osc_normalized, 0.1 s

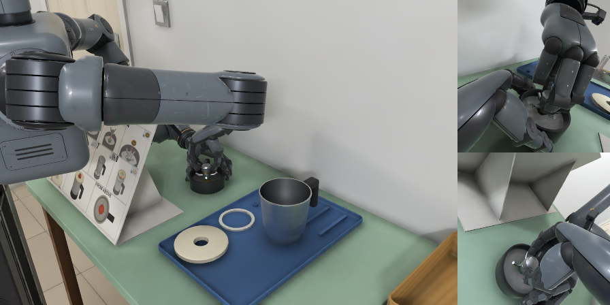R 415 132 63, 0 0 -100, -76 65 0, 29, tips 17 25 122, 26 71 124, 6 70 124, -13 42 57. L 421 148 24, -27 -79 -55, -92 38 -10, 92, tips 16 8 123, 29 -104 124, 6 -98 126, -14 -43 56. Base. Camera 140 -845 618, 29 84 -45, 94 -35 -4

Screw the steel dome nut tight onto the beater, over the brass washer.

[0.002, 0.001, 0.001, 0.002, 0.004, 0.324, 0.29, 0.000, -0.012, 0.005, 0.002, 0.009, 0.000, 0.000, 0.000, 0.000, 0.000, 0.000, 0.000, 0.000, 0.000, 0.000, 0.000, 0.000, 0.000, -0.62, 0.000, 0.000, 0.000, 0.000, 0.000, 0.000, 0.000, 0.000, 0.000, 0.000, 0.000, 0.000, 0.000, 0.000, 0.000]
